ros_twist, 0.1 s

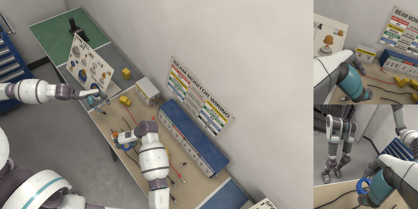R 470 -227 984, -1 1 -100, -51 86 1, 48, tips 22 21 153, 34 89 154, 8 89 154. L 590 27 1028, -5 -78 -63, -100 7 0, 29, tips 21 -24 153, 22 -92 155, 9 -54 92. Camera 116 -538 2293, 46 21 -86, 53 -85 8

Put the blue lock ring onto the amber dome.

right_twist: {linear: {x: 0.050, y: 0.183, z: -0.002}, angular: {x: -0.01, y: -0.03, z: 0.71}}
right_gripper: {position: 0.033}
right_thumb: {thumb_x: 0.000, thumb_y: 0.000, thumb_z: 0.000}
right_index: {index_x: 0.000, index_y: 0.000, index_z: 0.000}
right_middle: {middle_x: 0.000, middle_y: 0.000, middle_z: 0.000}
left_twist: {linear: {x: 0.001, y: -0.001, z: 0.000}, angular: {x: 0.00, y: 0.00, z: 0.00}}
left_gripper: {position: 0.030}
left_thumb: {thumb_x: 0.000, thumb_y: 0.000, thumb_z: 0.000}
left_index: {index_x: 0.000, index_y: 0.000, index_z: 0.000}
left_middle: {middle_x: 0.000, middle_y: 0.000, middle_z: 0.000}
